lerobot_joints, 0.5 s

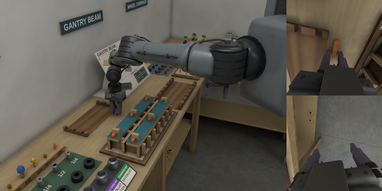R joints 21 3 -16 87 29 -108 13, 533 -197 855, 0 0 -100, -43 -90 0, 94. L joints 88 31 -123 51 -62 19 66, 610 381 868, 0 0 -100, -76 -66 0, 25. Torso joints 451. Base. Camera -483 755 1551, 80 -39 -46, -44 -90 -1
{"right_j1.pos": 21.4, "right_j2.pos": 3.1, "right_j3.pos": -16.4, "right_j4.pos": 86.5, "right_j5.pos": 28.6, "right_j6.pos": -108.5, "right_j7.pos": 12.7, "right_grip.pos": 100, "left_j1.pos": 88.1, "left_j2.pos": 31.2, "left_j3.pos": -122.5, "left_j4.pos": 51.2, "left_j5.pos": -61.8, "left_j6.pos": 18.8, "left_j7.pos": 66.3, "left_grip.pos": 26, "t1.pos": 451.4, "forward.pos": 0.0, "left.pos": 0.0, "turn_left.pos": 0.0}

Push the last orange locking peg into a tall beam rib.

{"right_j1.pos": 21.3, "right_j2.pos": 3.1, "right_j3.pos": -16.4, "right_j4.pos": 86.5, "right_j5.pos": 28.6, "right_j6.pos": -108.5, "right_j7.pos": 12.6, "right_grip.pos": 100, "left_j1.pos": 87.6, "left_j2.pos": 31.0, "left_j3.pos": -122.5, "left_j4.pos": 50.7, "left_j5.pos": -61.5, "left_j6.pos": 18.8, "left_j7.pos": 66.2, "left_grip.pos": 0, "t1.pos": 451.4, "forward.pos": 0.0, "left.pos": 0.0, "turn_left.pos": 0.0}
